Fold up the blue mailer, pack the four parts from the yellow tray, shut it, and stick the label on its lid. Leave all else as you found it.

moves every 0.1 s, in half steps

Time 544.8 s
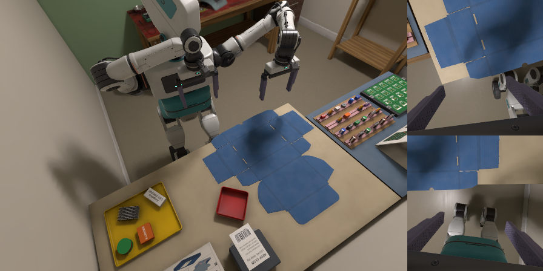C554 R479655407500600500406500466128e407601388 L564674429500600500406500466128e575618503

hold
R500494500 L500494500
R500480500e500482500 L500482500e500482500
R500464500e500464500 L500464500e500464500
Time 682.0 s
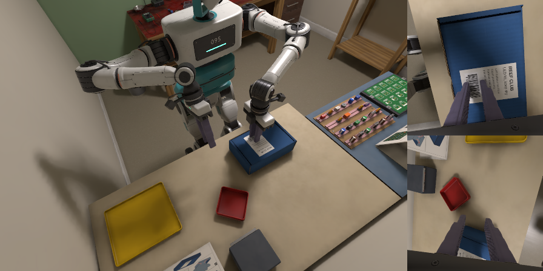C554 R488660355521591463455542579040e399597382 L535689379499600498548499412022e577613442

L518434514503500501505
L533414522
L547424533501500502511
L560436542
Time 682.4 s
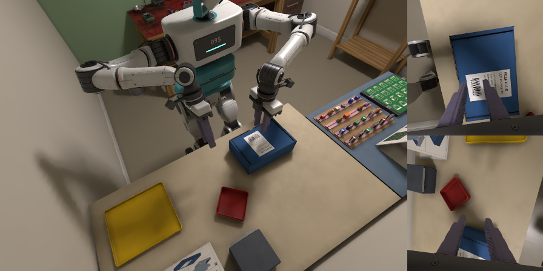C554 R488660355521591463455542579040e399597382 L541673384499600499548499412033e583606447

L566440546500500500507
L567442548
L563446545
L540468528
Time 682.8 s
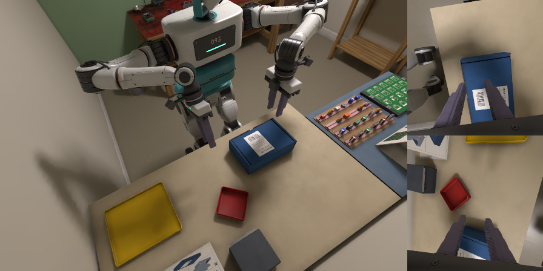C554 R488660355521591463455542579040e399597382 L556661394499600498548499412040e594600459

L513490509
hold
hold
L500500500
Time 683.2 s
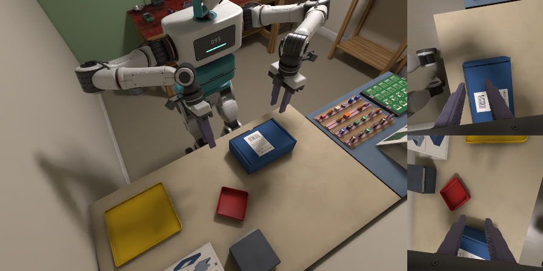C554 R488660355521591463455542579040e399597382 L557659395499600498548499412040e595600461

hold
hold
hold
hold
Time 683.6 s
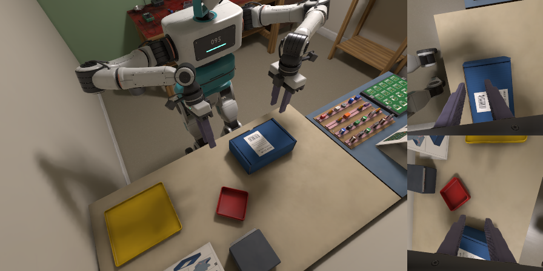C554 R488660355521591463455542579040e399597382 L557659395499600499548499412040e595600461

hold
hold
hold
hold
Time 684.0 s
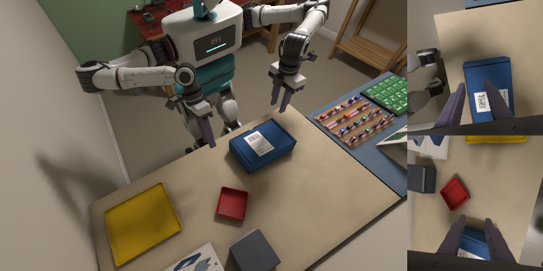C554 R488660355521591463455542579040e399597382 L557659395499600499548499412040e595600461

done
